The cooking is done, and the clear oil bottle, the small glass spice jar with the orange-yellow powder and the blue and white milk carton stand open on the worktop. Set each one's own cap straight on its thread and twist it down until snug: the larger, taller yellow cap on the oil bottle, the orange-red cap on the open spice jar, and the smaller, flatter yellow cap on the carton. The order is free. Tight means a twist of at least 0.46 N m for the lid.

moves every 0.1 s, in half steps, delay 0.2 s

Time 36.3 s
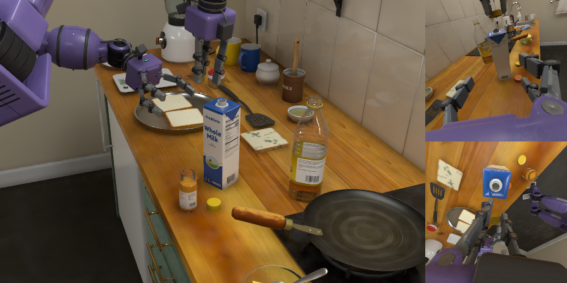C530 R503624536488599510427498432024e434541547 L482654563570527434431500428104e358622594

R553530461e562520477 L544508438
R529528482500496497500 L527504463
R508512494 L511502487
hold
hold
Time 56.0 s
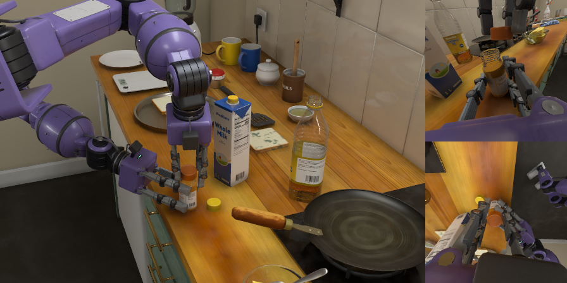C530 R488663493498598519400500490036e450588555 L486685504589519458457500410041e361652572

R499506518
R499502516
R498500514
R498500511
R499502506498500501500
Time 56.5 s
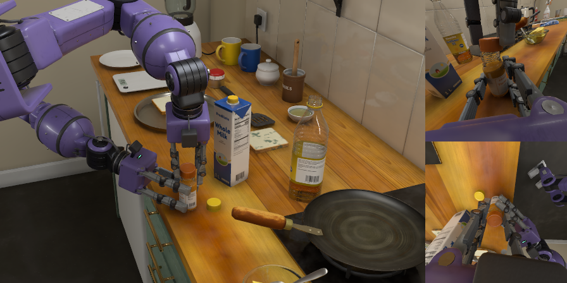C530 R488665499498598519400500490036e445588558 L486685504589519458457500410041e361652572

R499502506492500499500
R499504506483500497500
R499506506476500498500
R499508506476500498500
R501510502484500499500
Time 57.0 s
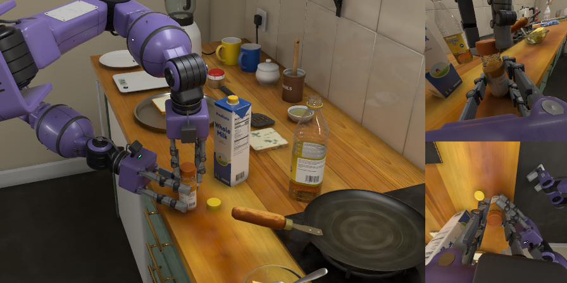C530 R488665500499600509400500490036e436591562 L486685504589518458457499410041e361652571

R500512497
hold
hold
R500502500
hold
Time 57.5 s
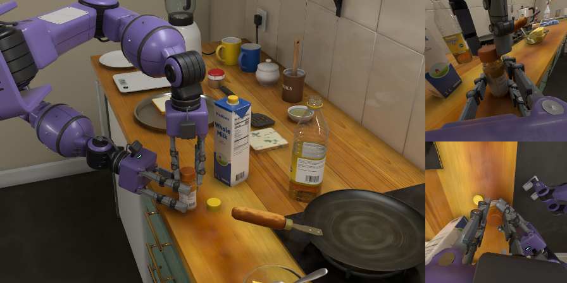C530 R488667500500600500400500490036e432594563 L486685504589519458457500410041e361652572

R500502500500502500500
R497502500500522500500
R494502499500546500500e500488500
R491502501500570500500
R492502503500588503500
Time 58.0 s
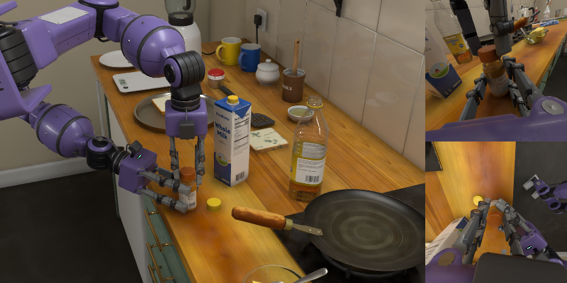C530 R487667500501600500400501502036e432593563 L486685504589519458457500410041e361652572

R491502504501596502500
R492502506500598500500e493482500
R491502509500600500500e493480500
R494502509501598502500e496482501
R497502510501598502500e497486502
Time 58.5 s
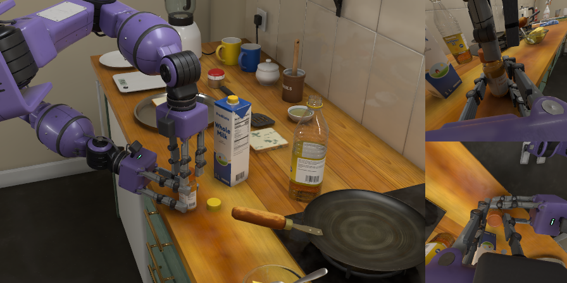C530 R485668502500600500436500577036e430589564 L486685504589519458457500410041e361652571

R500502510501598502500e497486502
R501502512500598500500e497486500
R503502510500600500500e497486500
R505502511500598500500e500488497
R506502508502598499500e503488498
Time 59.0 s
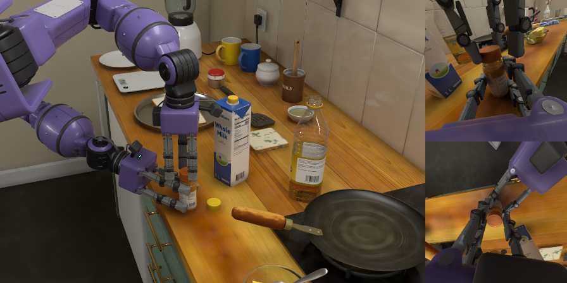C530 R484668504500600500523500597036e428585564 L486685504589519458457500410041e361652572

R507502507502598499500e505488496
R509502506500598500500e508490497
R511502505500600500500e508492497
R511502502502600499500e510494497
R512502499502598499500e512492496
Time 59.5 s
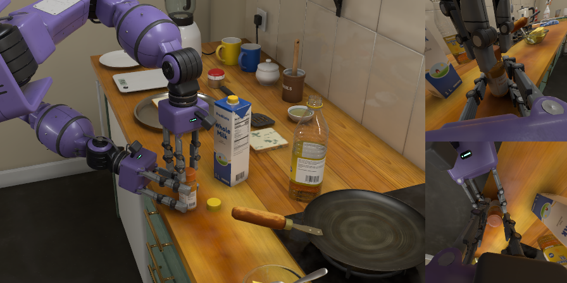C530 R486668506500600500592500539036e429582564 L486685504589519458457500410041e361652572

R512502499500598500500e512494496
R512502496500598500500e510494497
R511502495499598498500e511494495
R509502491499598498500
R506502491499596498500
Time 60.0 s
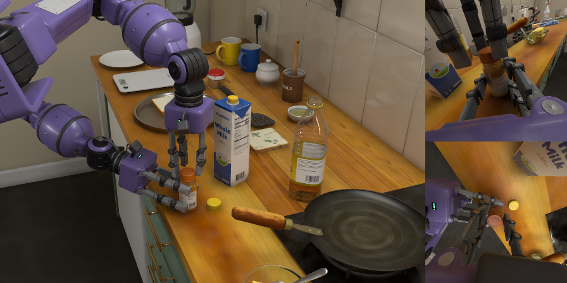C530 R490668506500600500581500441036e433580562 L486685504589519458457500410041e361652572

R504502492499588498500
R503502490500578500500
R501502492500566500500
R501502494499556498500
R499502496499548498500e503494498
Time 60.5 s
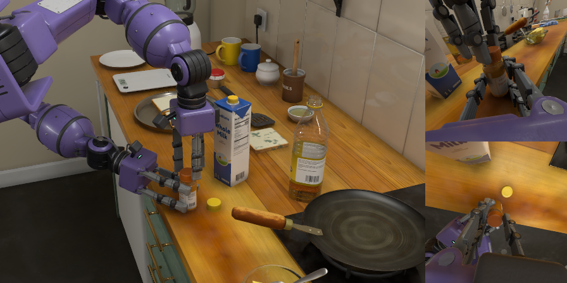C530 R491668504500600500517500401036e435579561 L486685504588519457456500410041e361652571

R499502496500542500500
R499502496500536500500
R499502498500532500500
R500502500500522500500
R498502501
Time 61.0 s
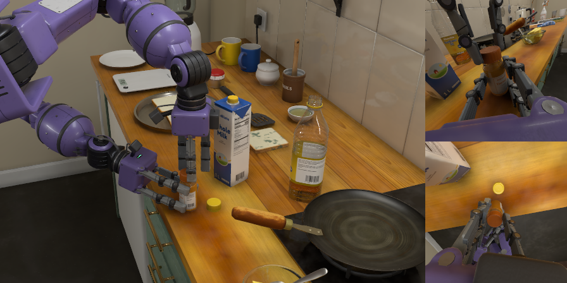C530 R491668503501600500485500401036e436578561 L486685504587519455455499411042e361652572

hold
hold
R500500500500500500500
hold
hold
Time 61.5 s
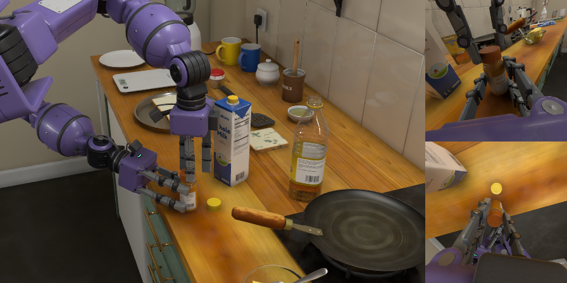C530 R491668503501600500481500402036e436578561 L486685504588519456456500410042e361652572

hold
R500500500500500500500
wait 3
R500500500500502500518 L503500500500498500534
hold
hold
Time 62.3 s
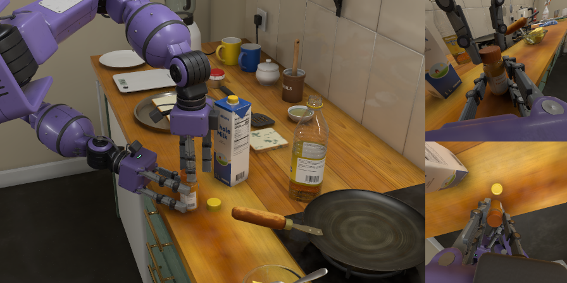C530 R491668503502600500482500402036e436578561 L486685504588519457456500410042e361652572

hold
L499502498
hold
hold
hold
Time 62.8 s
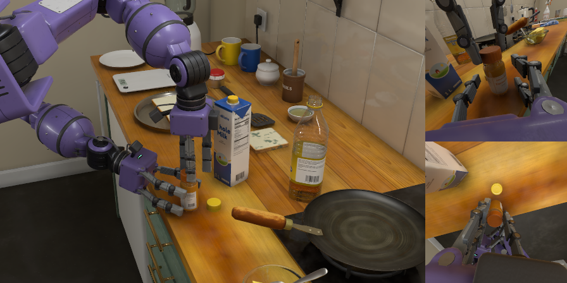C530 R491668502502600500481500402036e436578561 L486685504589519458457500410076e361652572

hold
hold
hold
hold
R500494500500502500500 L495498504
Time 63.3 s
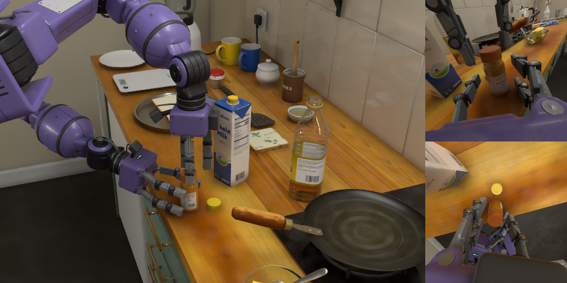C530 R491668503501600500481500402054e436578561 L486685504589519458457500410076e361652572

R500472500500506503500 L475490513
R508454501500502503500 L460476519501500502540
R537454503501484502500 L466446517502498503500
R565474505501468502500 L481432509502498506500
R573518501498458501500 L497458502502500506500
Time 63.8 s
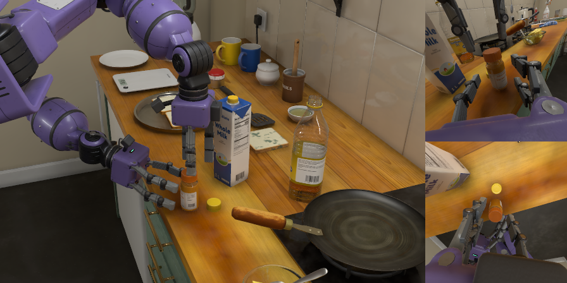C530 R496659503500600500487500401054e437574559 L479677508589520459458500409076e359644581

R558558502498456501500 L502488499
R530578503500470500500e535546490
R507580503502486499500e521542495
R497570500502494499500
R499554498
